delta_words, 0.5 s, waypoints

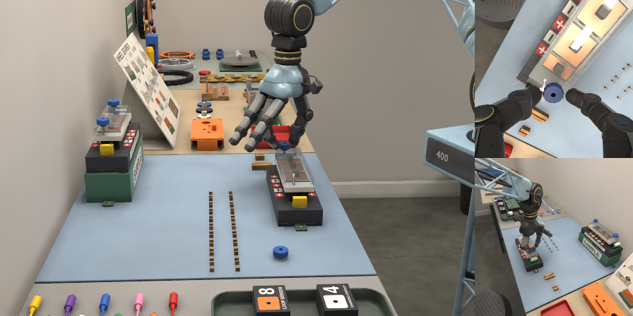R 111 435 1298, 0 100 0, -80 -1 -59, 32, tips 0 -29 176, 30 125 157, 0 26 179, -30 122 159. Camera 558, 0 35 94, 100 0 0

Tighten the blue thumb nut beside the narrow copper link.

R down 1 ccw 48 open 1t500500500i500500500m500500500r500503497
